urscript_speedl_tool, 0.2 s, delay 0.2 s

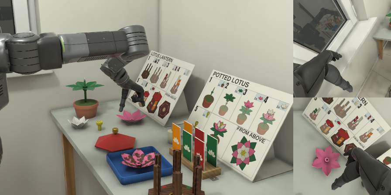R -62 499 1467, 0 100 -1, 80 0 60, 72, tips 15 -12 123, 15 106 123, 6 44 74, -10 40 66, -22 39 60. L -794 235 1377, 0 100 0, 0 0 -100, 96, tips 15 12 123, 21 -106 124, 4 -106 125, -13 -107 122, -28 -104 102. Camera 591, 0 30 95, 100 0 0

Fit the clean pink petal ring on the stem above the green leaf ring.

speedl(in_tool([0.044, 0.023, 0.071, 0.00, 0.01, 0.05]), a=5) # right
rq_move(63) # right
set_thumb([0.000, 0.000, 0.000]) # right
set_index([0.000, 0.000, 0.000]) # right
set_middle([0.000, 0.000, 0.000]) # right
set_ring([0.000, 0.000, 0.000]) # right
set_little([0.000, 0.000, 0.000]) # right
speedl(in_tool([-0.002, -0.003, 0.001, 0.00, 0.00, 0.00]), a=5) # left
rq_move(0) # left
set_thumb([0.000, 0.000, 0.000]) # left
set_index([0.000, 0.000, 0.000]) # left
set_middle([0.000, 0.000, 0.000]) # left
set_ring([0.000, 0.000, 0.000]) # left
set_little([0.000, 0.000, 0.000]) # left
